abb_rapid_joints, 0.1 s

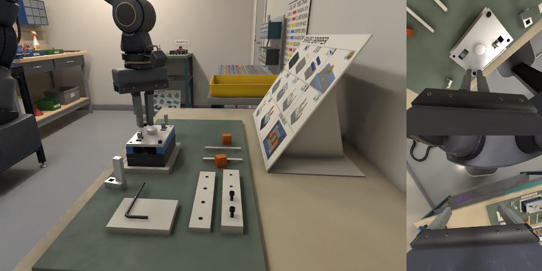R joints -48 -4 -9 113 -16 84 43, 274 -121 320, 0 0 -100, 0 100 0, 110. L joints -9 25 -28 117 -14 35 137, 383 300 83, 0 0 -100, -63 -78 0, 13. Torso joints 535. Base. Camera 693 -208 266, -29 89 -36, 95 31 -1
T_ROB_R: MoveAbsJ [-48.0,-3.7,-8.8,113.1,-16.0,83.9,43.0], vmax, fine, tool0;
T_ROB_R: g_MoveTo 110.0;
T_ROB_L: MoveAbsJ [-9.3,25.2,-27.7,117.2,-13.9,35.5,136.6], vmax, fine, tool0;
T_ROB_L: g_MoveTo 12.9;
Set_torso [534.8];
Set_base [0.0,0.0,0.0];

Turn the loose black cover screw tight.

T_ROB_L: MoveAbsJ [-14.2,26.5,-33.9,117.1,-8.5,35.2,154.9], vmax, fine, tool0;
T_ROB_L: g_MoveTo 0.0;
Set_base [-0.2,0.2,0.0];
